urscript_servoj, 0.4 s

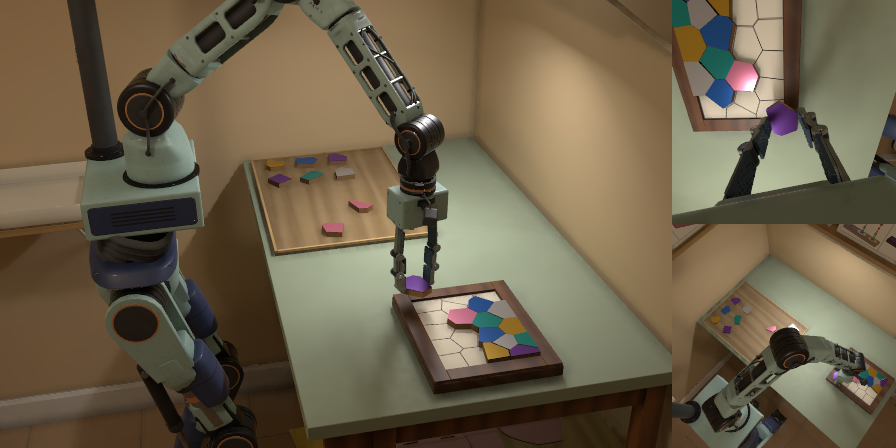R joints 15 46 -21 98 23 42 28, 473 -259 92, -1 1 -100, -97 -24 1, 48. Torso joints 414. Base. Camera 89 -1541 907, 16 87 -47, 98 -20 -3
servoj([0.2546, 0.8016, -0.3733, 1.7069, 0.4058, 0.7276, 0.4896])
rq_move(167)
set_torso([0.414])
set_base([0.000, 0.000, 0.0000])

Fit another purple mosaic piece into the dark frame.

servoj([0.3445, 1.0178, -0.4776, 1.3222, 0.5117, 0.9217, 0.8545])
rq_move(176)
